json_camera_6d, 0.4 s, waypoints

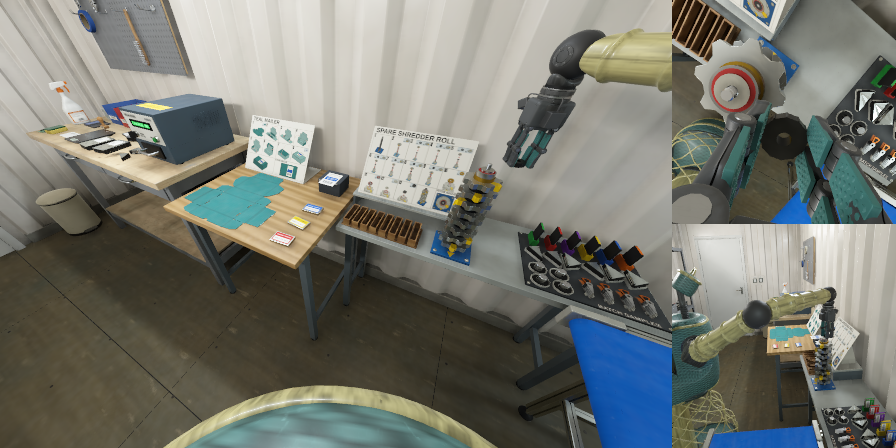R 518 -185 631, 0 76 64, 99 11 -12, 35. Base. Camera 616, 0 -76 -64
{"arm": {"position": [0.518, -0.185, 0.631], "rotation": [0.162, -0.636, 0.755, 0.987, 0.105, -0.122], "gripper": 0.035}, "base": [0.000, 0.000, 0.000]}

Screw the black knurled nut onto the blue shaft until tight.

{"arm": {"position": [0.464, -0.208, 0.643], "rotation": [0.079, -0.640, 0.764, 0.997, 0.049, -0.062], "gripper": 0.000}, "base": [0.000, 0.000, 0.000]}
